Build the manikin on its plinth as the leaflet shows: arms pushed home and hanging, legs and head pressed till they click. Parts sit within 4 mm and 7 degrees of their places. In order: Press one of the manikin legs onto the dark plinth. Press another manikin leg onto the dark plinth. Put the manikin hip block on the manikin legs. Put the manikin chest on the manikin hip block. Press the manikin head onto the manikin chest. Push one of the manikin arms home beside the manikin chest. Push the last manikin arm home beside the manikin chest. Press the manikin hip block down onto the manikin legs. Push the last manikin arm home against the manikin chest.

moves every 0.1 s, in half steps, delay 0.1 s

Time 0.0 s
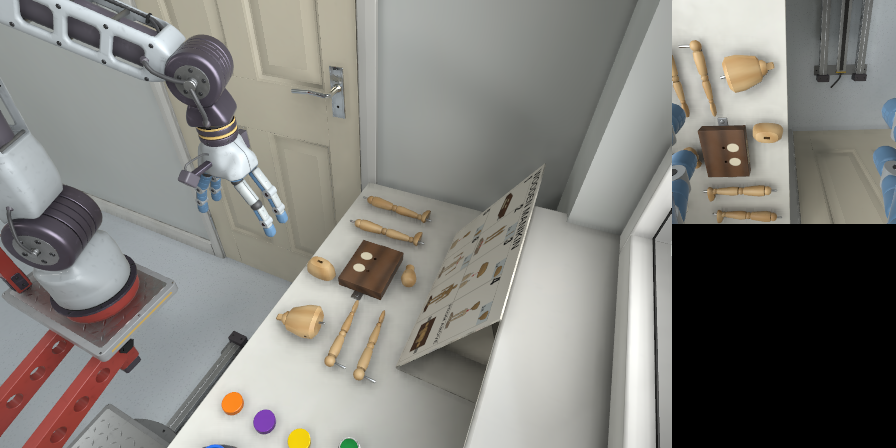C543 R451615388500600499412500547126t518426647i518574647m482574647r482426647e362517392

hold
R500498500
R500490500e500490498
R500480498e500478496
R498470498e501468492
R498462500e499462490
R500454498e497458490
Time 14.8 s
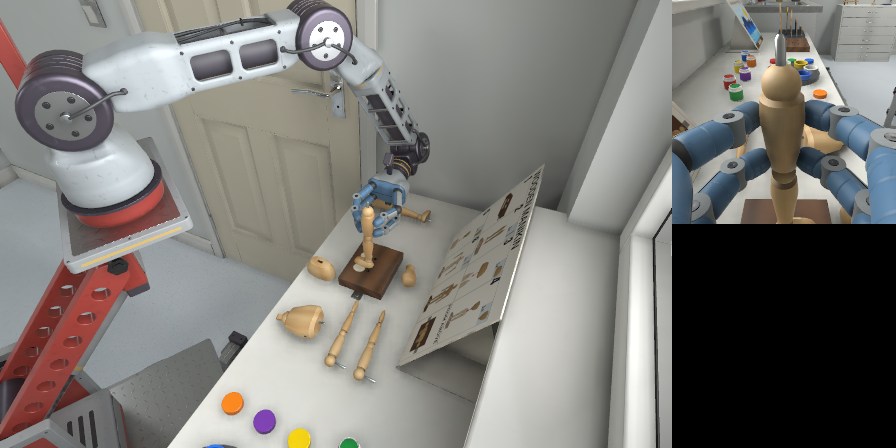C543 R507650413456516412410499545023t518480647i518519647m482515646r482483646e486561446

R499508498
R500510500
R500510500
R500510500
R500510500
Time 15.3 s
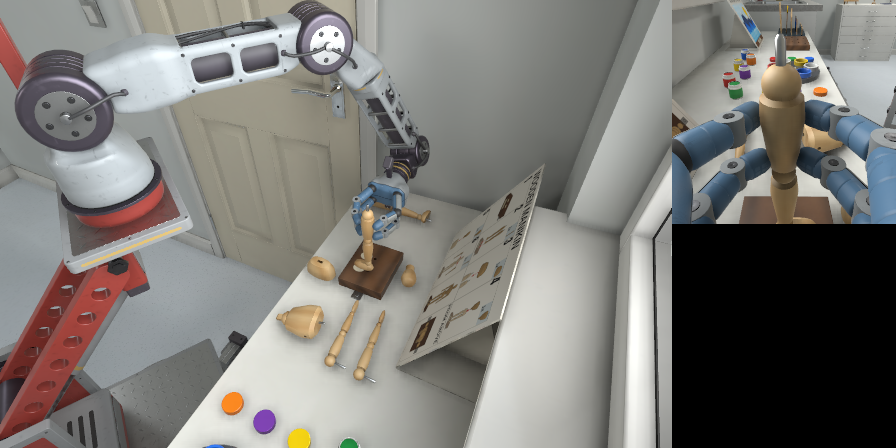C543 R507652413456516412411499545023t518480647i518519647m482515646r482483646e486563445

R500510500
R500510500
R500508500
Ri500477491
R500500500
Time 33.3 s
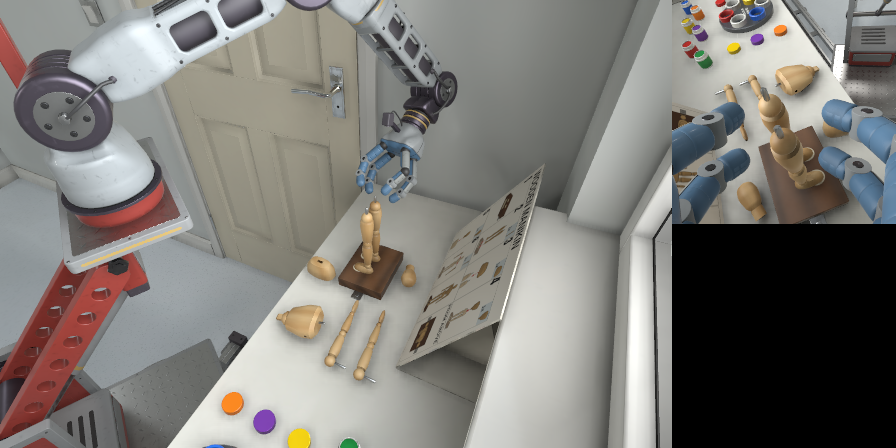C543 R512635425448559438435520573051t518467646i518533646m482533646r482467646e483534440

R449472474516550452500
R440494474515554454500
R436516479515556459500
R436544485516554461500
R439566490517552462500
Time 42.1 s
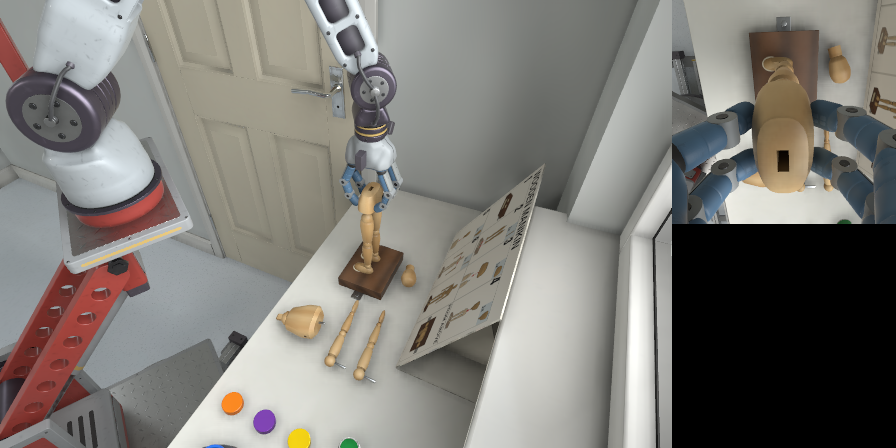C543 R509635416499600501588501453031t518476646i518523646m482523646r482476646e462489410

R500512500
R502508499
hold
R502500499
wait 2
Rt500507498i500489497m500490497r500510497
R502498499t500501500i500500501m500499500r500501500
Rt500499500i500501500m500501500r500499500
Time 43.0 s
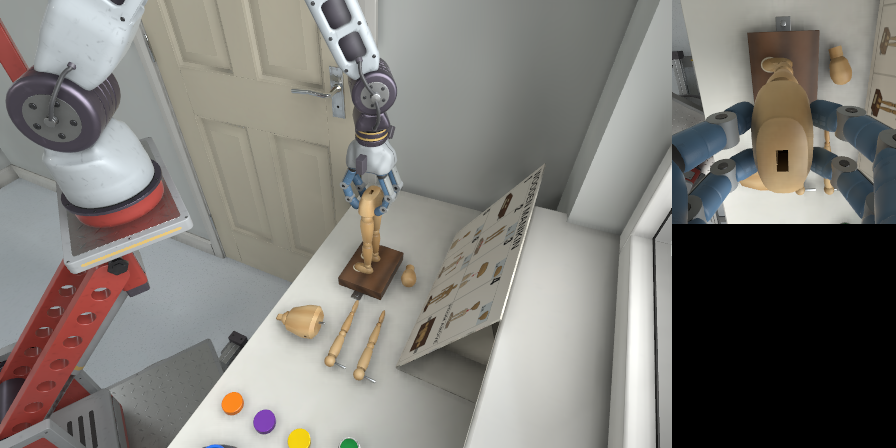C543 R509637416499600501588501453032t518475646i518523646m482523646r482476646e464491410

hold
Rt500500499i500501500m500501500
Rt500500499i500501500m500501500r500500499
Rt500496500i500505500m500505500r500496500
R500498500t500493500i500507500m500507500r500493500
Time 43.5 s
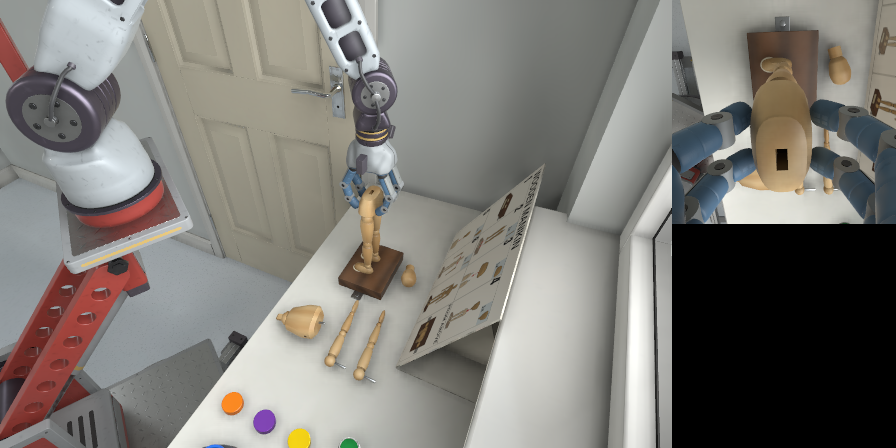C543 R509637416499600501588501453037t519472646i518525647m482525646r482473646e464490410

R500490500m500507500
R499480498t500498500m500504500r500497500
R499466498i500502500
R500456500
R498458501
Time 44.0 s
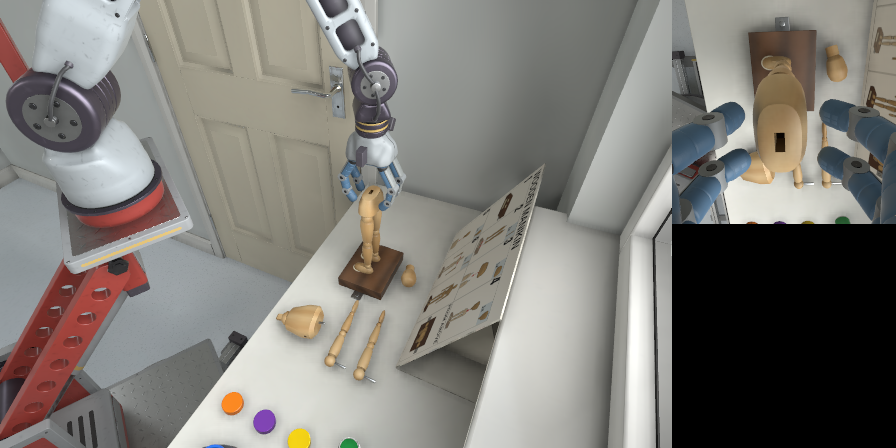C543 R510631416499600501588501453049t519467646i518532647m482532646r482467646e461488410

R500472500
R500486500
hold
hold
hold
R494508492498506501500t500496500i500504500m500505500r500496500
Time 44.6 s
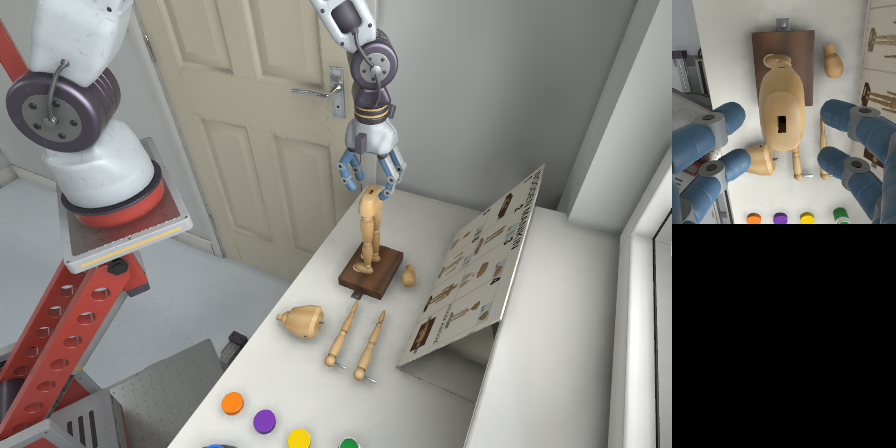C543 R509626416499600501588501453049t519467646i518532647m482532646r482467646e456484409

R486518480498514501500t500493500i500508500m500508500r500492500
R476532470498524501500t500490500i500511500m500511500r500490500
R466544459498534501500t500489500i500511500m500511500r500489500
R453558450499546503500t500489500i500511500m500512500r500489500
R444566441499554503500t500492500i500509500m500509500r500491500
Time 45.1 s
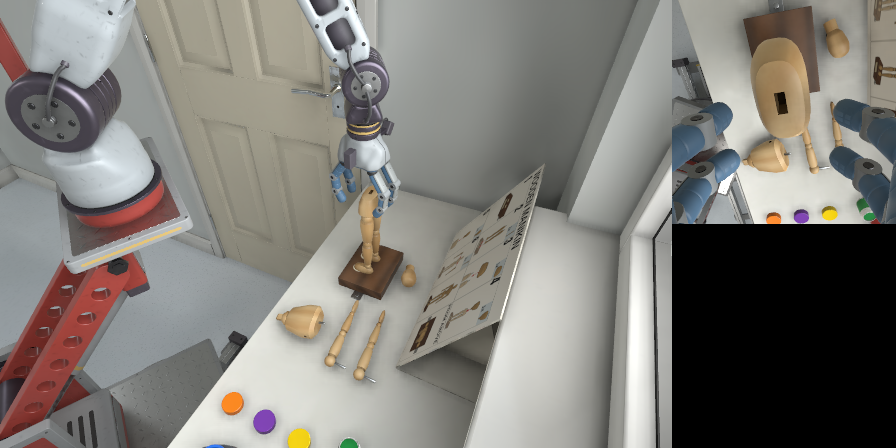C543 R504632410498600500579501438070t519457646i518543647m482543647r482458646e459486406

R441572440498558501500
R439574441497560499500
R437574442497560499500
R436572443498562501500
R437574446499564498500
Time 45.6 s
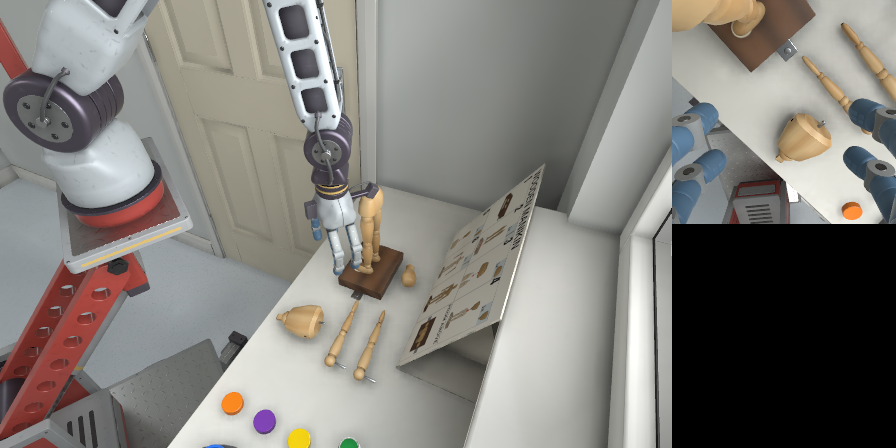C543 R488652394498600500535501406086t519449646i518551647m482551647r482449646e469496395

R441572449499562498500
R447564457499556498500
R456554466499548498500
R470540477499536498500
R479526486497524499500
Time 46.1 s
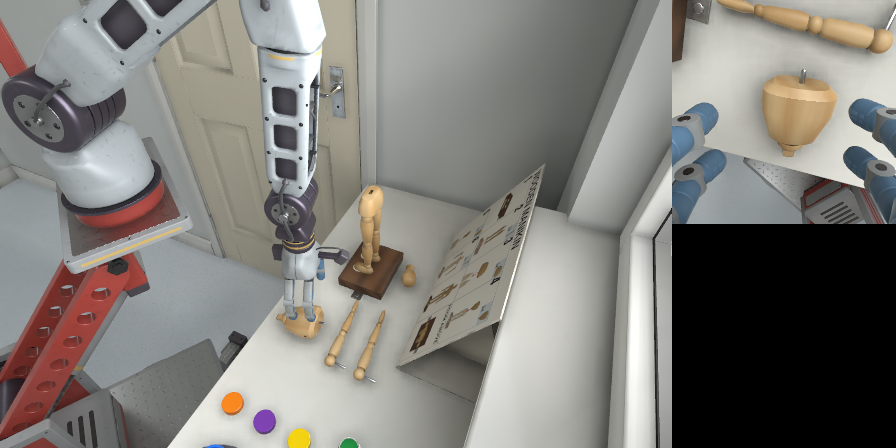C543 R474668382499600501486501401086t519449646i518551647m482551647r482449646e478512380

R490514494497512499500
hold
R500500500
hold
R500502500
R500510500
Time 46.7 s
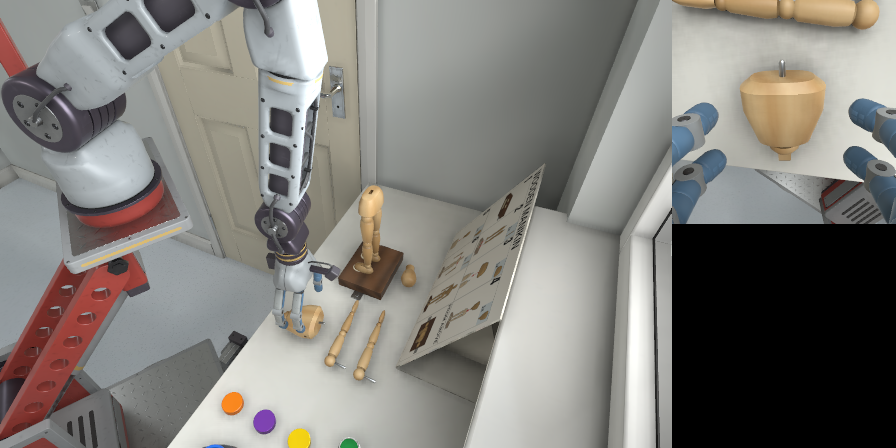C543 R471673379500600500471500404086t519449646i518551647m482551647r482449646e479516377

R500522500
R500538500
R503548501
R503546501
R500536500
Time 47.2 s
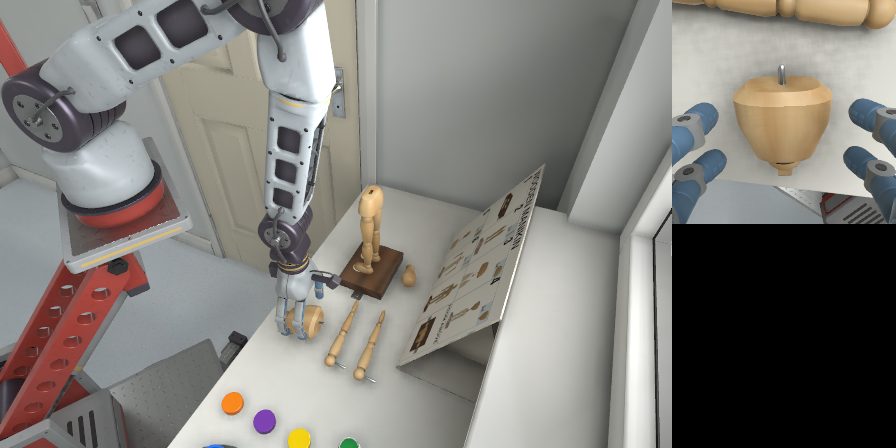C543 R471681379500600500471500404086t519449646i518551647m482551647r482449646e483524376

R500522500
R500510500
R500504500
hold
hold
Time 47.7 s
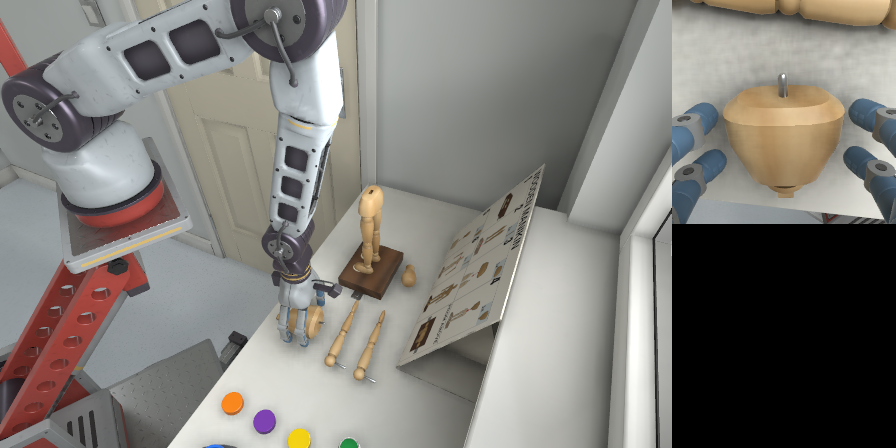C543 R471687380500600500471500404086t519449646i518551647m482551647r482449646e485530375

hold
R500502500t500507500i500497500m500496500r500504500
R499504498t500508500i500496500m500495500r500506500
Ri500496500m500495500
Rt500501500i500495500m500495500r500506500
Rt500495500i500495500m500495500r500505500
Ri500495500m500495500r500505500
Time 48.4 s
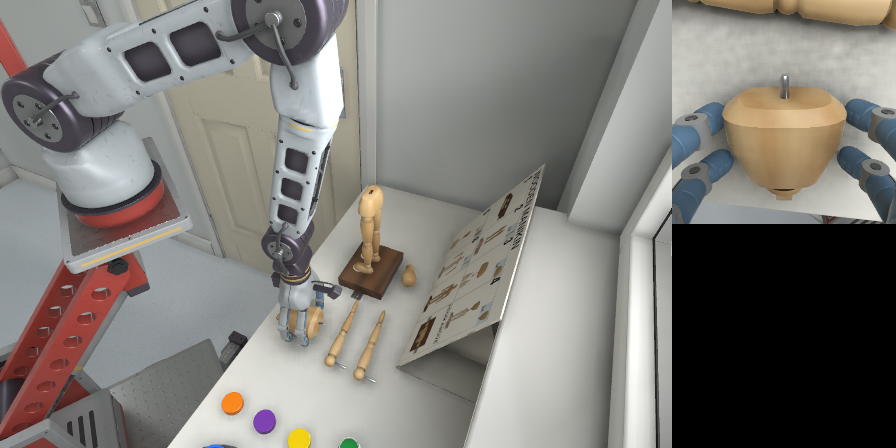C543 R471687379500600500471500404075t519456646i518547647m482546647r482455646e485530375

Ri500495500m500495500r500505500
Ri500501500m500495500r500505500
Rm500495500r500501500
Rm500495500
Rm500495500r500499500
